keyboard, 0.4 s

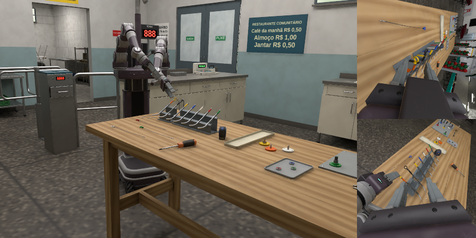R -139 179 2011, 68 62 -39, -16 -39 -91, 50. L -39 319 2062, 54 60 -59, 12 -75 -65, 44. Base. Camera 482, 0 24 97, 100 -2 0

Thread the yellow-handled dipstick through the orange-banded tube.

L> a10 r11 w11
